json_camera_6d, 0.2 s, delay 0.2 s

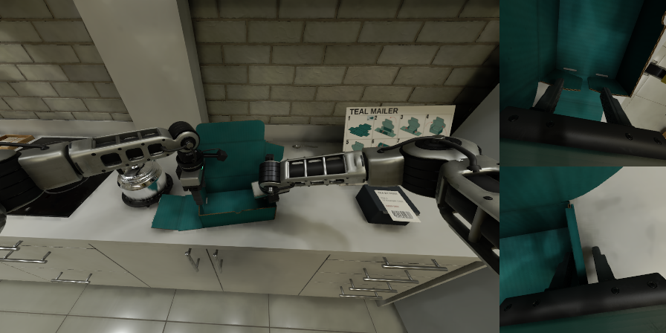R 74 103 608, 10 39 92, 97 -23 -1, 32. L -159 84 541, 0 74 67, 9 67 -74, 62. Base. Head 0 41. Camera 1324, 0 -75 -66
{"right": {"position": [0.074, 0.103, 0.608], "rotation": [-0.212, -0.891, 0.400, 0.972, -0.234, -0.007], "gripper": 0.032}, "left": {"position": [-0.159, 0.084, 0.541], "rotation": [0.996, -0.058, 0.065, 0.087, 0.667, -0.740], "gripper": 0.062}, "base": [0.000, 0.000, 0.000], "head": [0.000, 0.721]}

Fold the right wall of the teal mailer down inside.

{"right": {"position": [0.078, 0.106, 0.614], "rotation": [-0.215, -0.904, 0.370, 0.966, -0.254, -0.058], "gripper": 0.042}, "left": {"position": [-0.160, 0.091, 0.545], "rotation": [0.996, -0.057, 0.067, 0.088, 0.656, -0.749], "gripper": 0.062}, "base": [0.000, 0.000, 0.000], "head": [0.001, 0.721]}
